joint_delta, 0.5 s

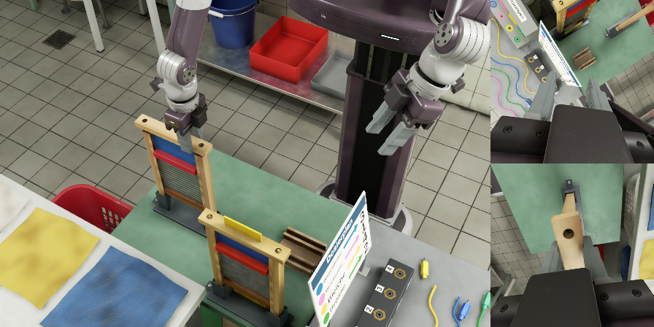R joints 7 51 20 78 1 32 -99, 512 -244 347, -1 1 -100, 100 1 -1, 30. L joints 11 5 35 95 39 38 -82, 479 184 552, 29 -34 -90, -67 -74 7, 43. Torso joints 979. Base. Camera 1184 375 1305, -53 -38 -76, -53 85 -5

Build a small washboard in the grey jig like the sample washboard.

R499522503486500487502470 L499504499497498501502500 B500500500
